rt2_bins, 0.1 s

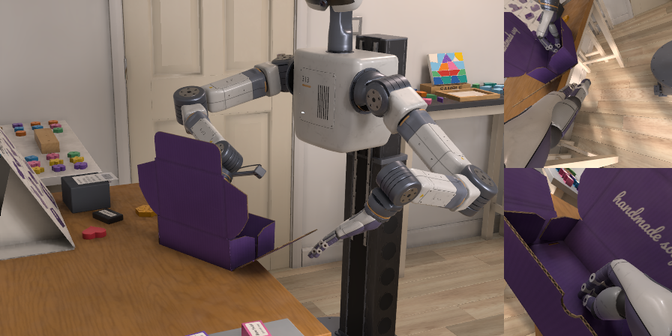R 575 156 835, 17 14 -97, 77 60 22, 0, tips 15 50 122, 24 53 125, 4 49 124, -12 51 121, -27 53 110. L 395 486 851, -4 8 -100, -45 89 9, 29, tips 59 -102 75, 26 -143 98, 4 -149 106, -18 -142 100, -39 -120 88. Base. Camera 1378 1544 1493, -53 -80 -28, -83 55 0

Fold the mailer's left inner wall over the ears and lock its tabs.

0 128 128 128 128 128 128 255 128 128 128 128 128 128 128 128 128 128 128 128 128 128 128 126 126 131 128 128 135 174 128 128 128 128 128 128 128 128 128 128 128 128 128 128 128 128 128 128
